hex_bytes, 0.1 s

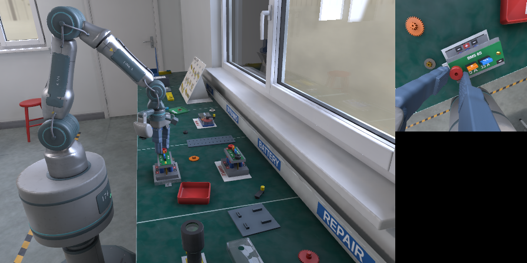R -183 533 1079, -3 100 -7, -49 -8 -87, 25. Base. Camera 629, -2 39 92, 100 5 0

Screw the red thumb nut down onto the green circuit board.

7E07E37FF7FA7C9AB9C68800800800
